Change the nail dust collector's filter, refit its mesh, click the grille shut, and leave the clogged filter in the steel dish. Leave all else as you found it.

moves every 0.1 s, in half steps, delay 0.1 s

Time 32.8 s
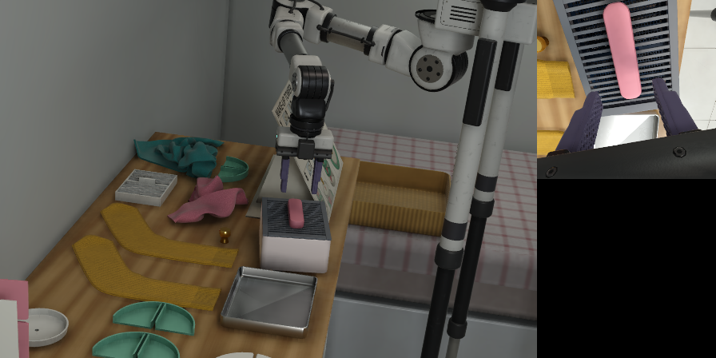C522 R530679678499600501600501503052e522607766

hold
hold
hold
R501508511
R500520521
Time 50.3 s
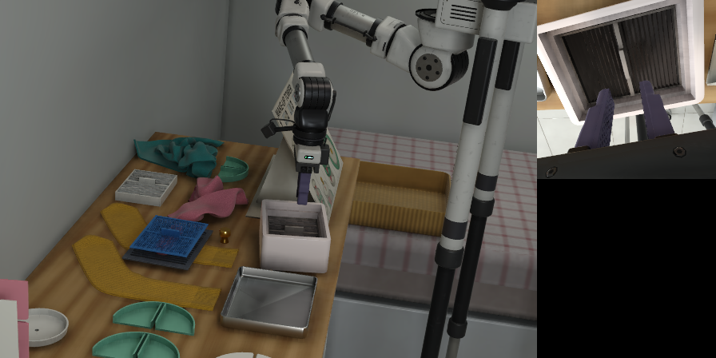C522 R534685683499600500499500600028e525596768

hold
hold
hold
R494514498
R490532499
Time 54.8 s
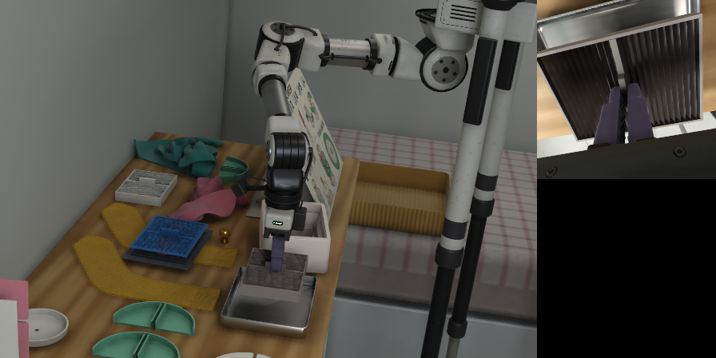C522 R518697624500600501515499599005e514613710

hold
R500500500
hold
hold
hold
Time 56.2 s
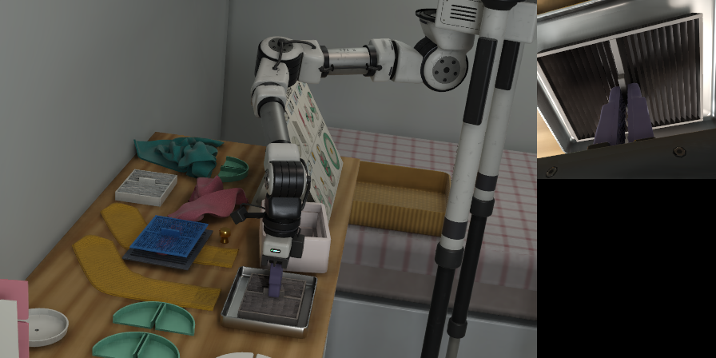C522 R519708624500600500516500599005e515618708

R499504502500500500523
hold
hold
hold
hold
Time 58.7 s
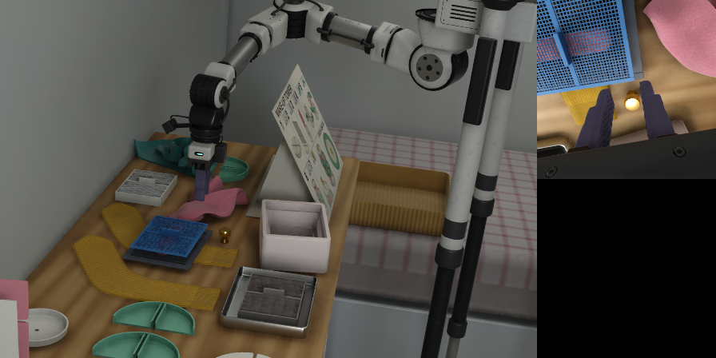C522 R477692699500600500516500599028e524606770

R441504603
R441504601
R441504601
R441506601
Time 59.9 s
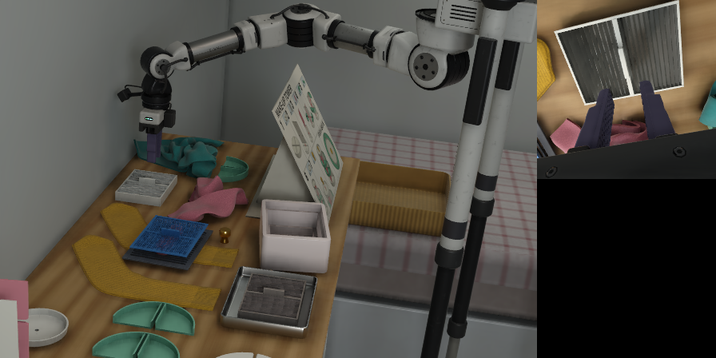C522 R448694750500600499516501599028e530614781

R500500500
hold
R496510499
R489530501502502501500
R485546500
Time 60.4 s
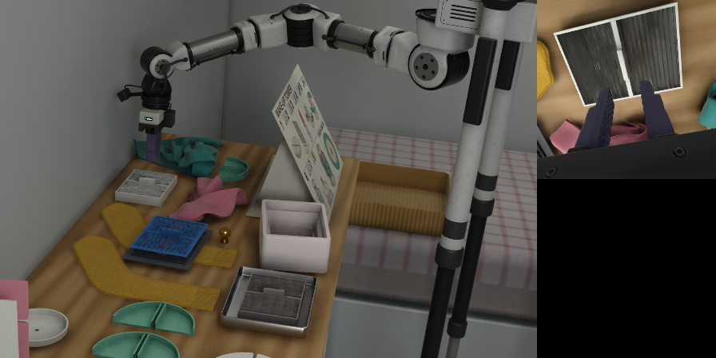C522 R448695750500600500516500599028e529615779

R485552500
R492552500
R497546501
R498534499
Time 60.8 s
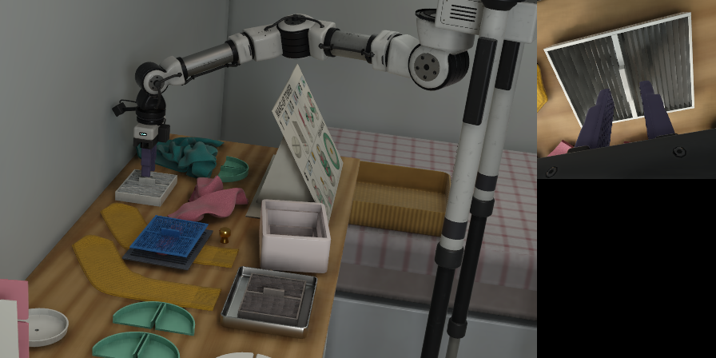C522 R445706750500600500517500599028e527622776

hold
R500504500
hold
hold
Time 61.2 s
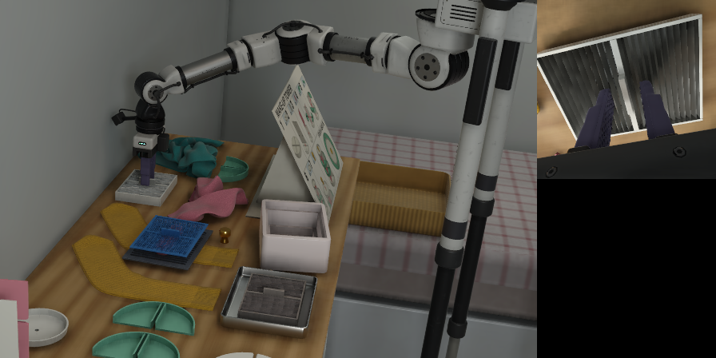C522 R445709750500600500517500599028e527623776

R500500500500500500472
hold
hold
hold
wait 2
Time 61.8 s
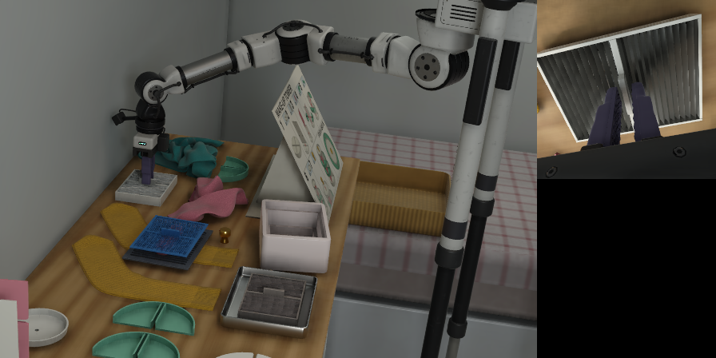C522 R445709750500600500517500599005e527623776

hold
hold
R500488500
R500468500
R500444500
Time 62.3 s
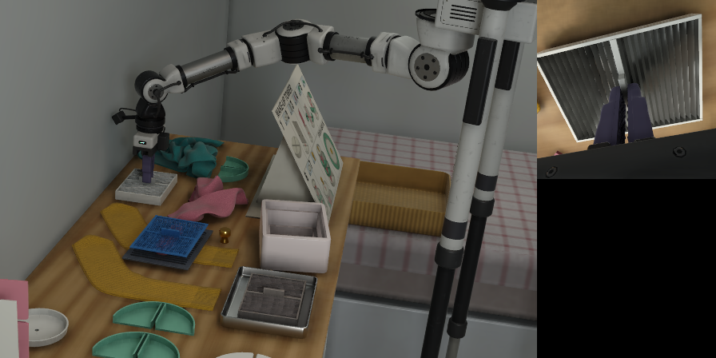C522 R445707750500600501517499599005e527621776

R500428500
R501420498
R504416495498498499500
R517426478
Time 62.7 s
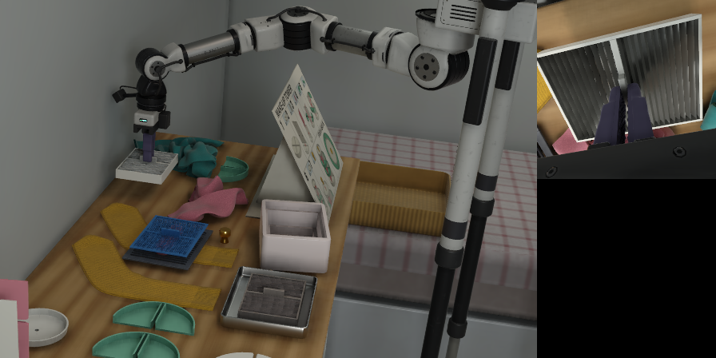C522 R445691750500600500517500599005e529613779

R533446456500496500500
R548468433500496500500e510458507
R559484420501496498500e511466505
R565492411501494498500
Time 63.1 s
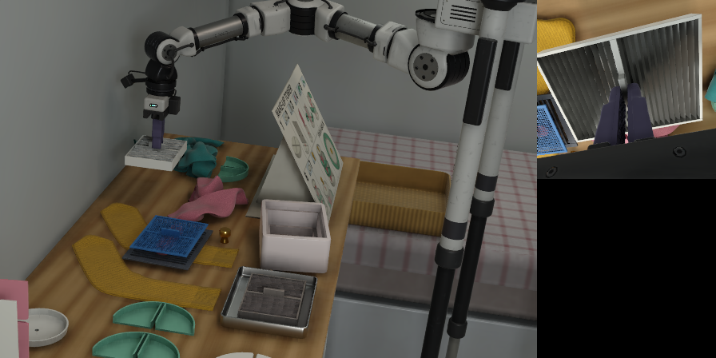C522 R454683738500600500514500599005e531605781

R567494408
R567494408498496499500
R569496408498496499500
R568496410498494499500
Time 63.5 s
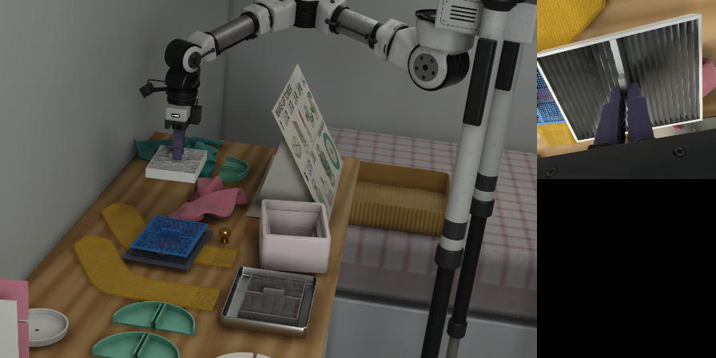C522 R468682719499600500511500599005e531601779

R570496411
R574496416501496498500
R581496421501494498500
R587498431
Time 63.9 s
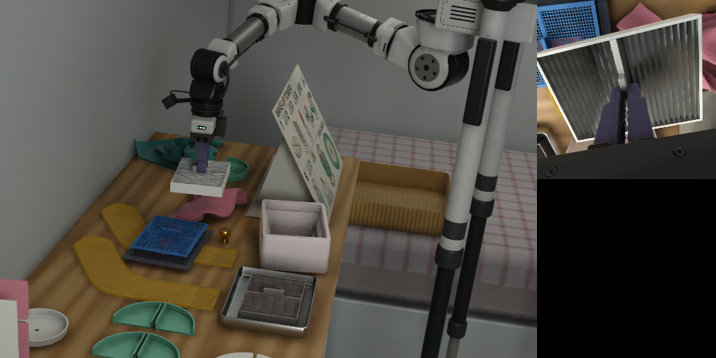C522 R483681701500600501507499600005e528598775

R594498439498496499500
R601500452498494499500
R605502459
R607502466501496498500e499478489
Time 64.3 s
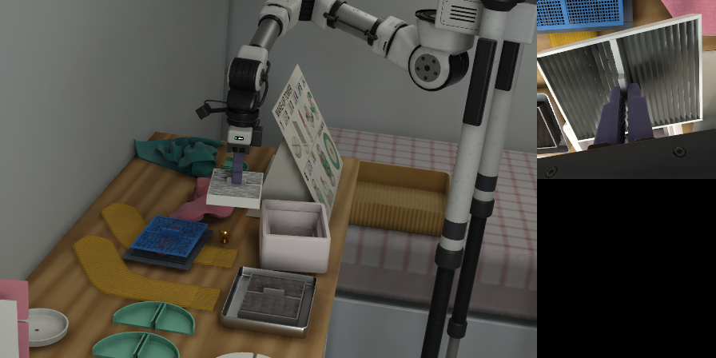C522 R503681690499600500504500600005e528595772

R609502473501496498500
R606504477501494498500
R595508479
R570518484500496500500
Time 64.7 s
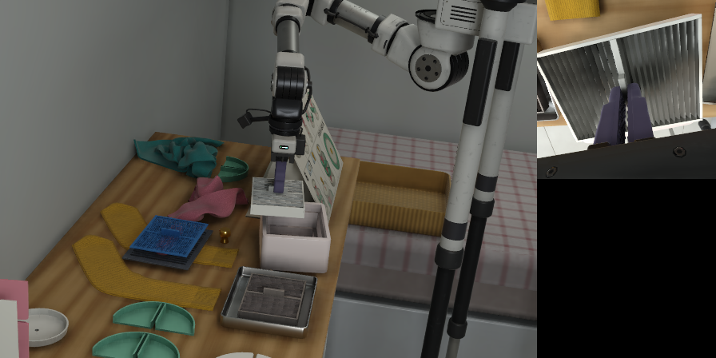C522 R525682684500600500501500600005e527592769

R540532492
R518530497
R506516500
hold
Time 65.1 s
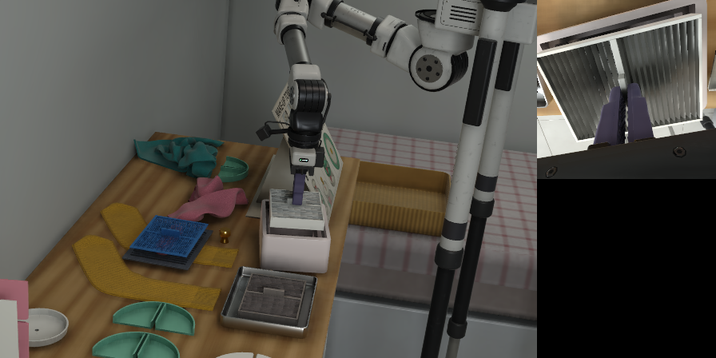C522 R530687683500600500500500600005e525594766

hold
hold
R498514499500498500500
R498528499
R498536499502500501500
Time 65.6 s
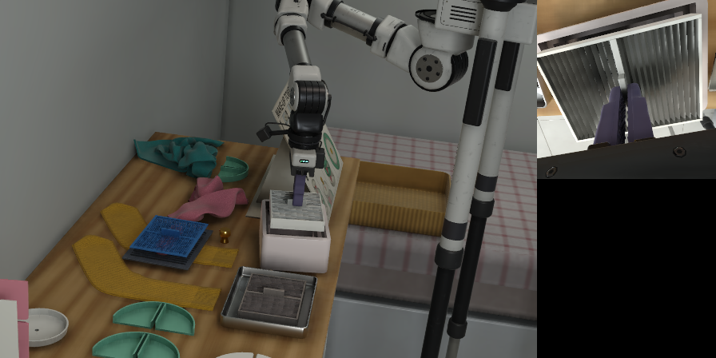C522 R530689683500600500499500600005e524596766

R500538500
R500538500500500500500
R500538500
R499532502
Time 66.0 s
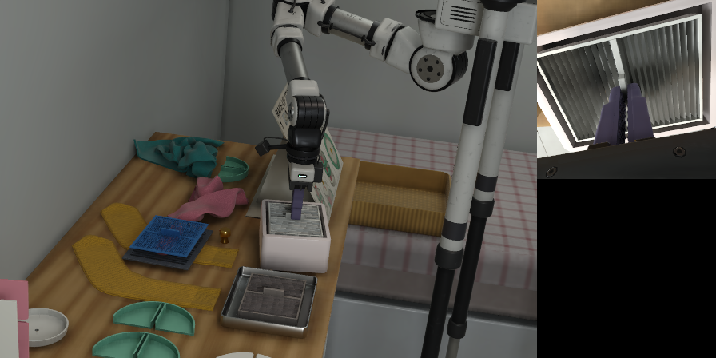C522 R530697683500600501499499600005e522601764

R500528500
R500522500
R500518500
R500510500
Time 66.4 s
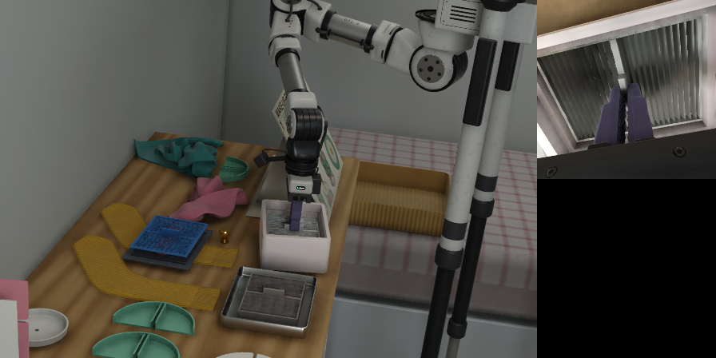C522 R530702683500600501499499600005e521604763

hold
hold
R500504500500500500523
hold
hold
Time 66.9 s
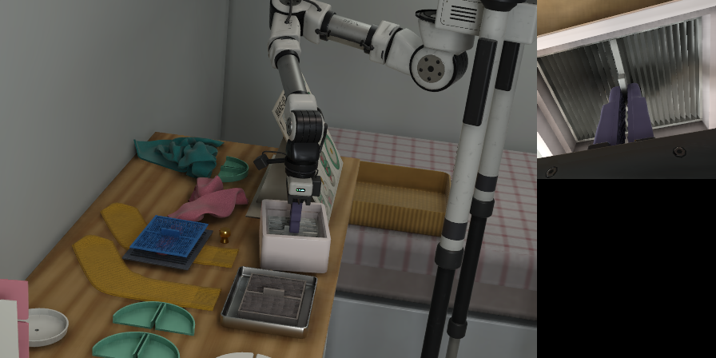C522 R530703683499600501499499600005e521604763

hold
hold
hold
R502486501
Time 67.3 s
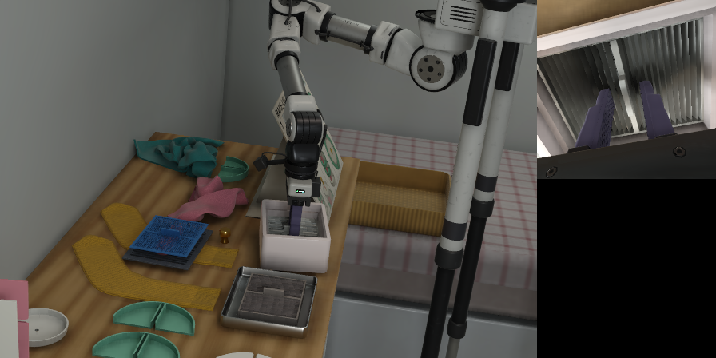C522 R530703683499600501499499600028e521604763

R500466500
R498442499498502499500
R494426498498504499500
R478432497500506500500
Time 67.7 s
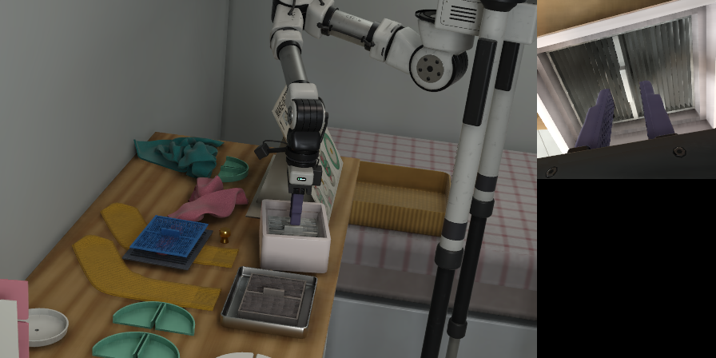C522 R530692683500600500501500600028e523598765

R449452495500508500500
R421478490500510500500
R399500487501510498500
R388512488500510500500
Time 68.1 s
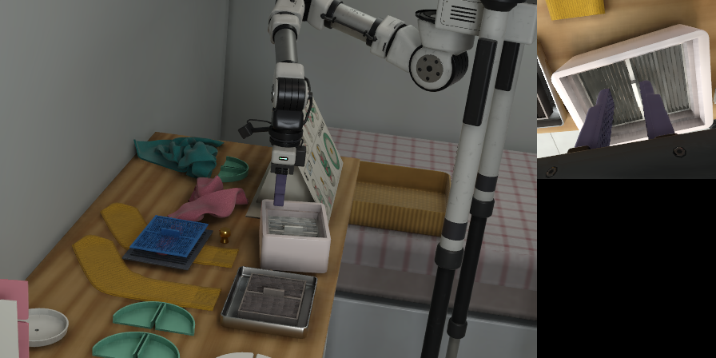C522 R515687682500600500507500600028e524596765

R385514487500510500500
R385514487499510502500
R385514487499512502500
R384514489499512502500
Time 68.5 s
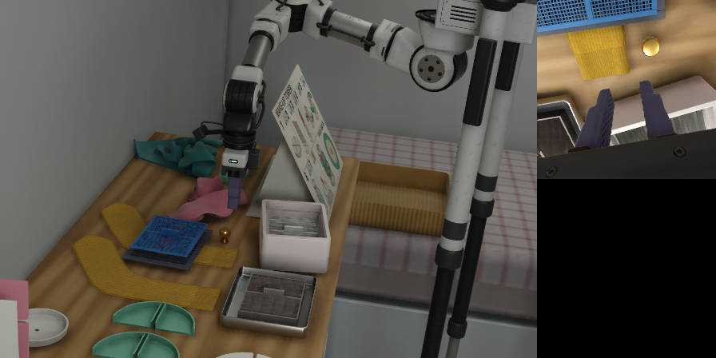C522 R491689679500600500515500599028e520602760

R387514488500510500500
R403512489499508502500
R425510491501506503500
R454506494499504502500
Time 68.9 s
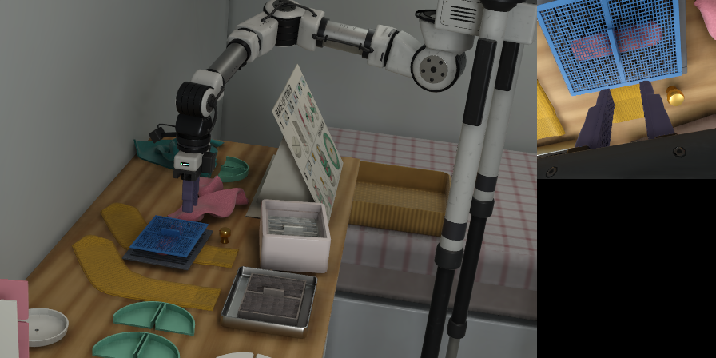C522 R471692678501600500521500598028e516608751

R480502498
hold
hold
hold
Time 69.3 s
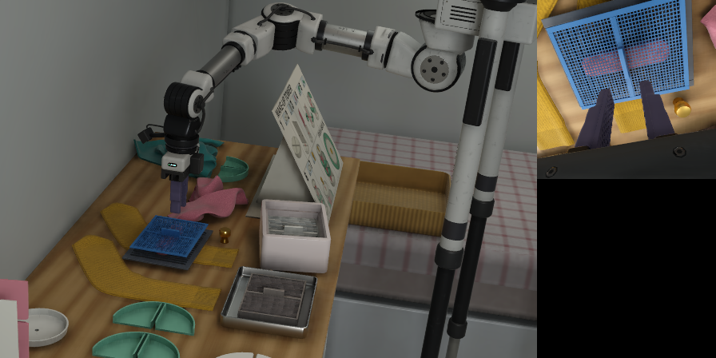C522 R469692677500600500522500598028e516609750

hold
R491520501
R484538503
R484552503
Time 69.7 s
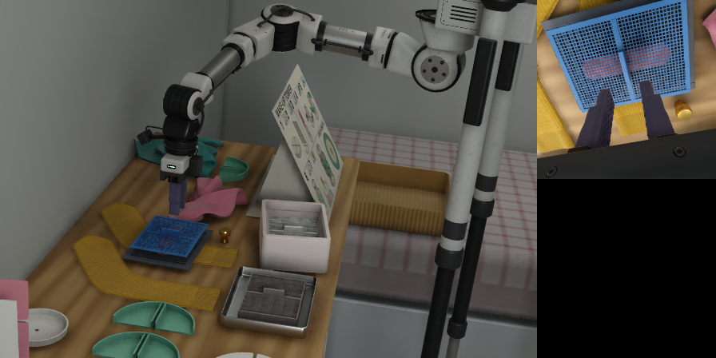C522 R467696678500600499522500598028e515611749

R487552502
R494548500
R498540499
R499524502
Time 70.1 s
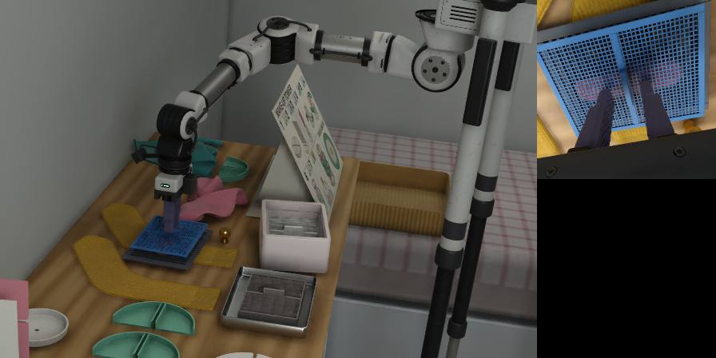C522 R466706678500600500522500598028e515617747

hold
R500500500
hold
R500500500502500501472
hold
R500500500500500500500
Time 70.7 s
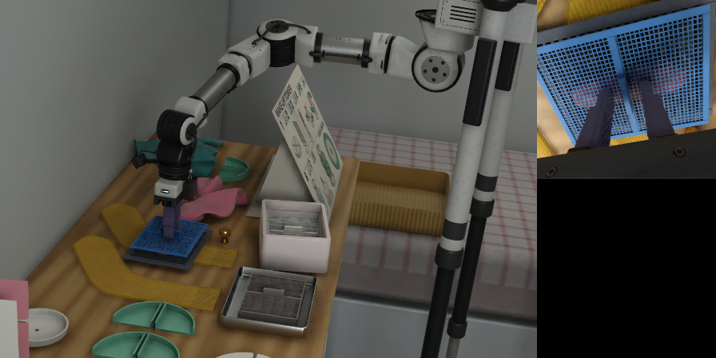C522 R465707678500600500521500598028e515617747

hold
hold
hold
R500496500
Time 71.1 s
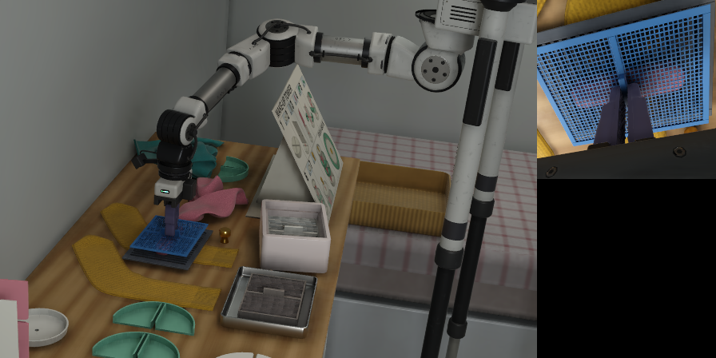C522 R465707678500600500522500598005e515617747

R501478498
R506456500500498500500
R530444503500494500500
R556444507500492500500
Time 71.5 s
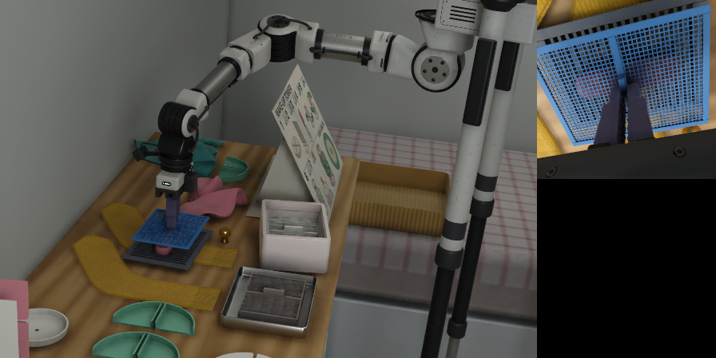C522 R468700678500600500520500598005e515613749

R584458507500490500500
R604472509501490498500
R614482511501490498500
R614482511501490498500
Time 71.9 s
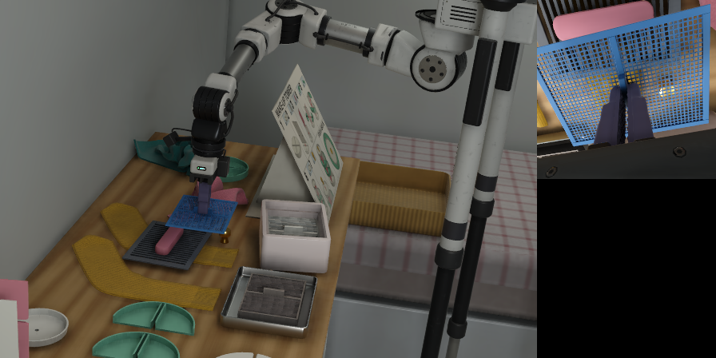C522 R488693680499600500513500599005e519604759

R614482511501490498500
R616482511501492498500
R616482511501492498500
R614484511501490498500e514470515
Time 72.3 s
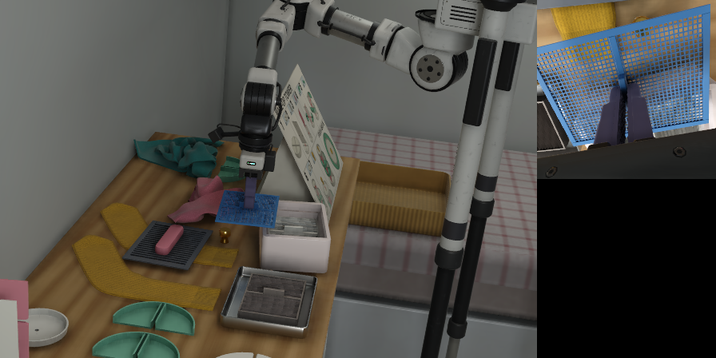C522 R511689682499600500507500600005e523598765

R602490509501490498500e510476509
R588500507500492500500e505486504
R557516505500494500500e498504499
R529530503501496498500e493516496
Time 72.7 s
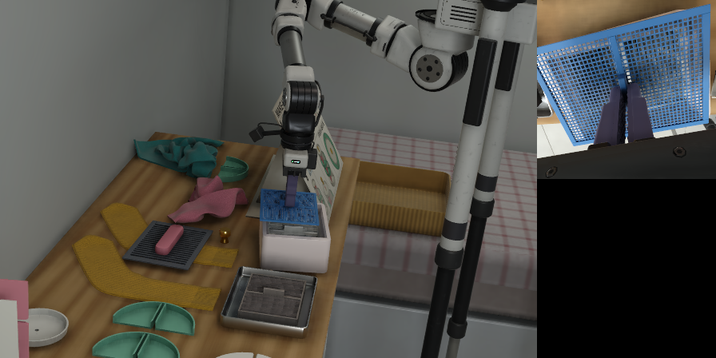C522 R529689683499600500501500600005e524595766

R511524499499498497500e495512496
Re499504497
R502500501
hold
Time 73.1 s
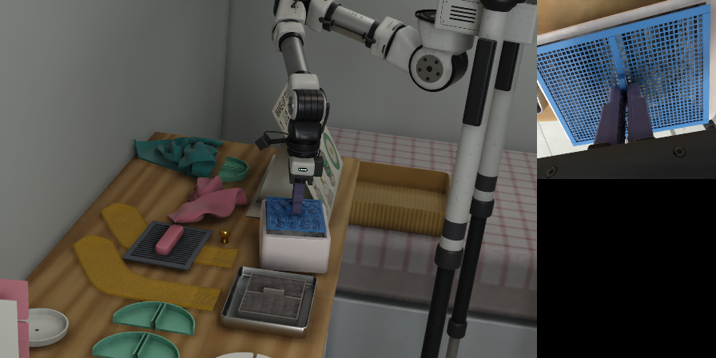C522 R530692683500600500500500600005e524597765

R500502500
R500508500
R499516502502498501500
R499520502
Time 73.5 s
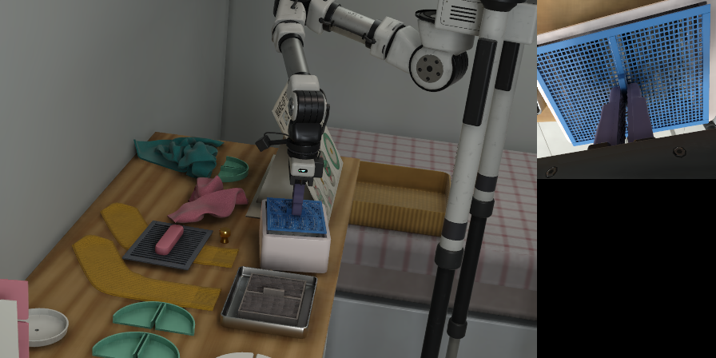C522 R530693683500600500499500600005e523598765

R500518500
R500516500
R500516500
R498518499
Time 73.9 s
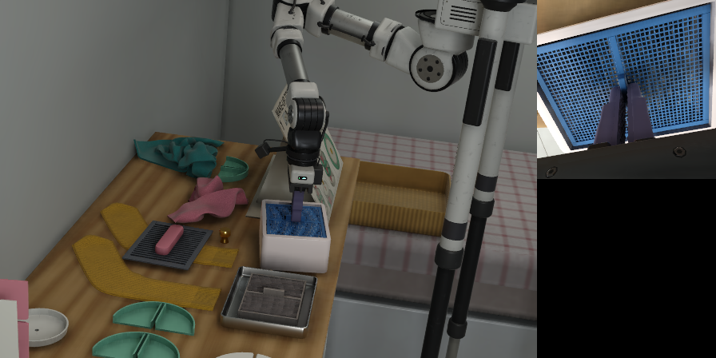C522 R530697683500600501499499600005e522600764

R500516500
R500510500
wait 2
R500504500500500500540
R500504500500500500540
R500504500500500500540
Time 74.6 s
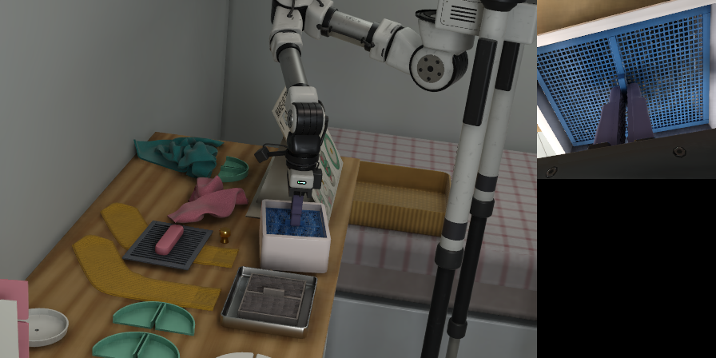C522 R530698683500600501499499600005e522601764

R500504500500500500540
R500504500500500500540
R501500498500500500530
hold
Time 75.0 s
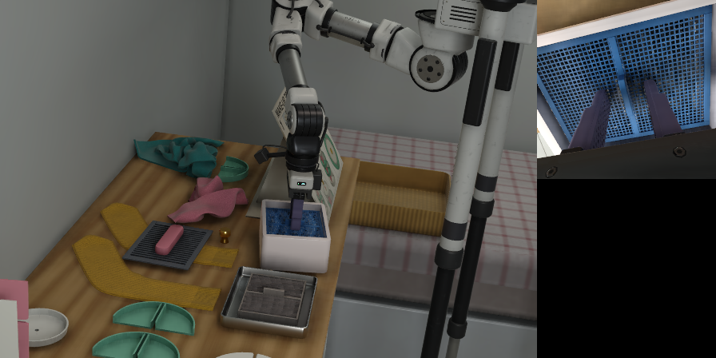C522 R530699683500600501499499600049e522601764

hold
R500488500
R500466500
R497452501498510499500
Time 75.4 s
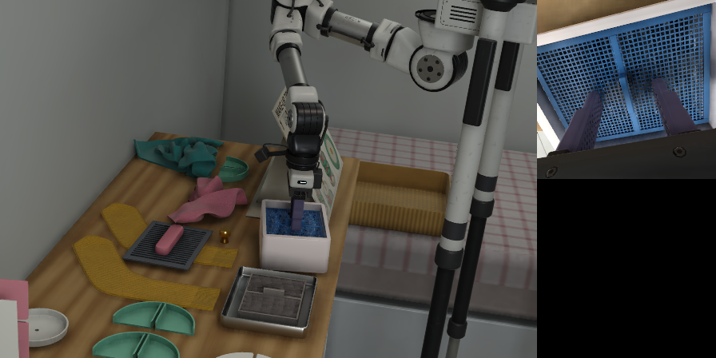C522 R530696683500600501499499600052e522599764

R494450500498524499500
R488458498500534500500
R478468495500538500500
R466480494500540500500
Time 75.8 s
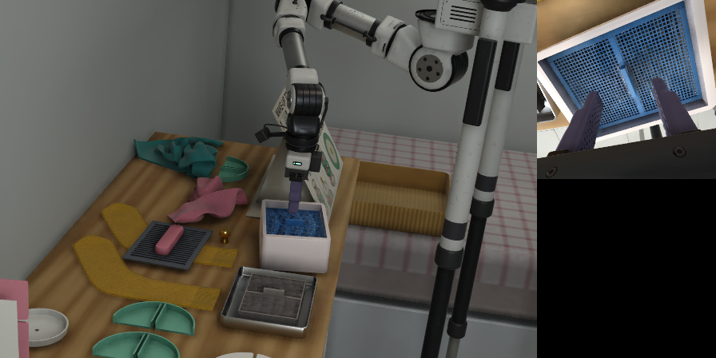C522 R528687683500600500520500598052e525594766

R454492492500542500500
R447502490501540498500
R442506490500540500500
R442508490500540500500
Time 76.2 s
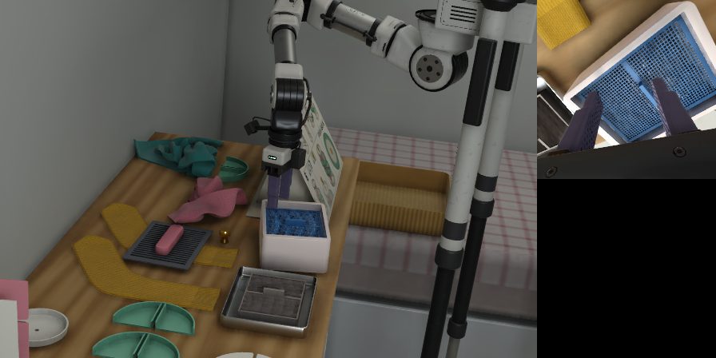C522 R517687681500600500548500588052e524595765

R440508490500540500500
R440508490500540500500
R441508488499540502500
R443510488499540502500
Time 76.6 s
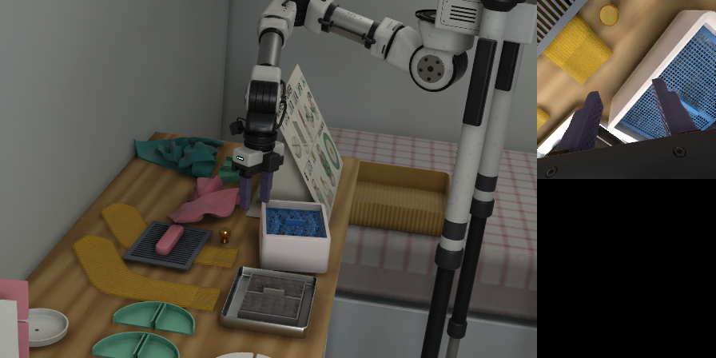C522 R505688679500600500571500570052e522598761

R442510490500540500500
R442510490498540499500
R440510490497540501500
R443512488499540502500
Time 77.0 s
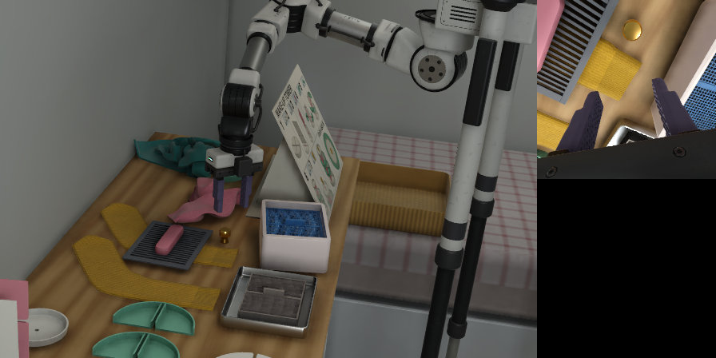C522 R493691677500600500588500547052e519601758

R443512488500540500500
R442514490500540500500
R440514490500540500500
R443514488500540500500
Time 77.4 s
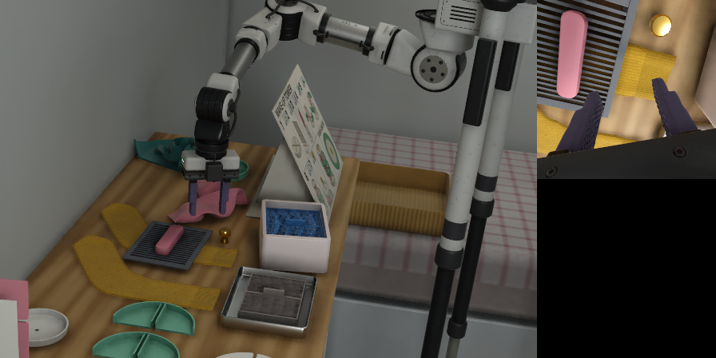C522 R481693675501600500598499520052e517605752

R443512488499540502500
R444514491499538502500
R444514491500538500500
R450512491500534500500
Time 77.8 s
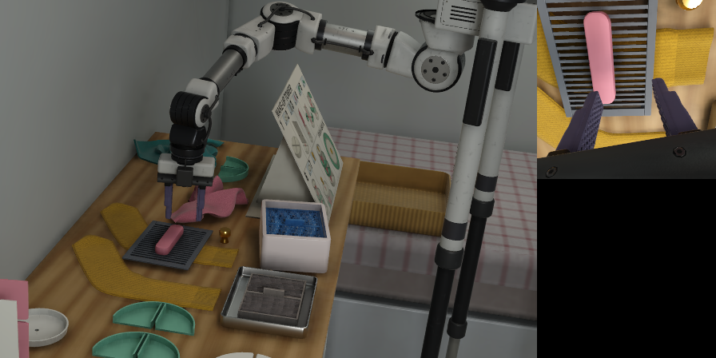C522 R469696673501600500600499491052e515609745

R463508492499526502500
R478506497499516502500
R490502499
hold
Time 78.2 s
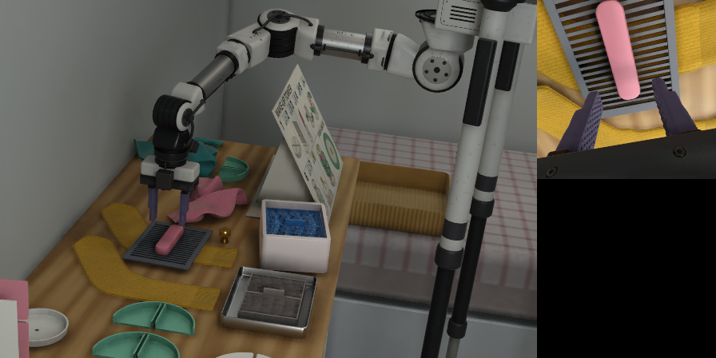C522 R464698672500600500598500478052e514611741

hold
R503508511
R504520522
R506532529
R505538525
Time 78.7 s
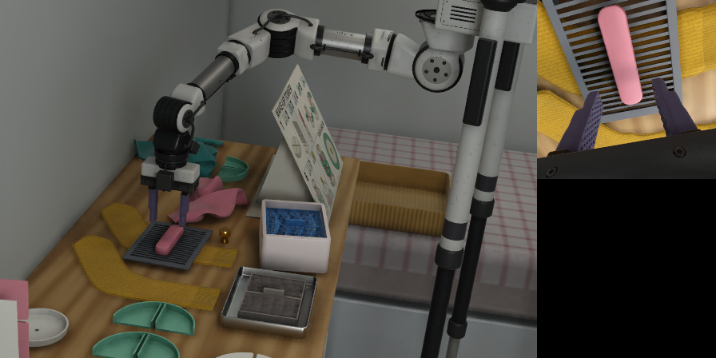C522 R464700675500600500598500478052e514612744

R503542518
R501542509
R501538503
R500532500
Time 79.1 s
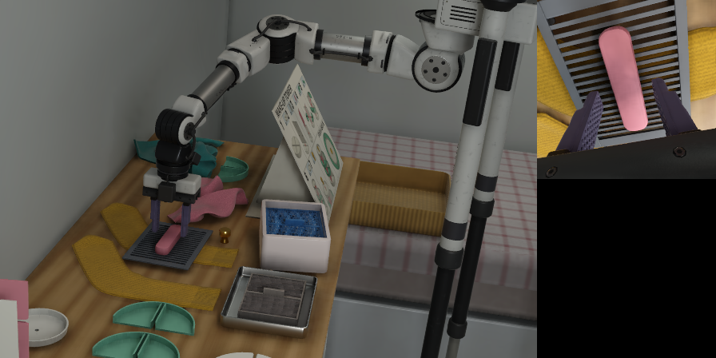C522 R465709678500600500598500478052e514617745

R500518500
R500506500
R500500500500502500500
R500500500
